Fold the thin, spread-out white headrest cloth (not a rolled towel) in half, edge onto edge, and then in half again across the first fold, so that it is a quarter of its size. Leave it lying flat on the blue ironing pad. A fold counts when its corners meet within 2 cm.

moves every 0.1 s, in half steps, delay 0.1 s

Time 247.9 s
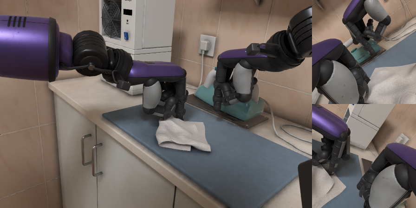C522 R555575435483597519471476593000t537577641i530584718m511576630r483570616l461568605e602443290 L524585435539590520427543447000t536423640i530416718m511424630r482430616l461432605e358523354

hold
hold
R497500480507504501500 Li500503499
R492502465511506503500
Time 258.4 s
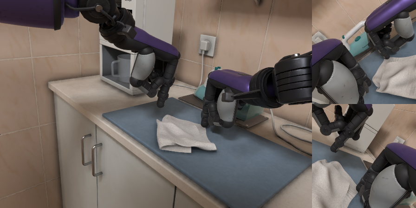C522 R546586430481591538481459589000t537577641i532575715m511576630r483570616l461568605e630481279 L509573433512599509423515437000t536423640i530418717m511424630r482430616l461432605e363500354

R494504480i500498499
R495504482
R494504480i499500500
R496502485i500499500
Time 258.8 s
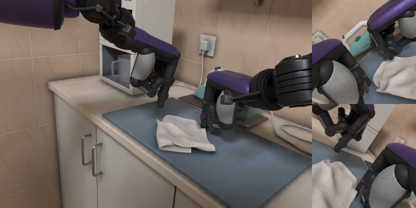C522 R545586427481591538481459589000t537577641i532573713m511576630r483570616l461568605e631482277 L509573433512599509423515437000t536423640i530418717m511424630r482430616l461432605e363500354

Ri500498499
Ri500498499
hold
Ri500499499
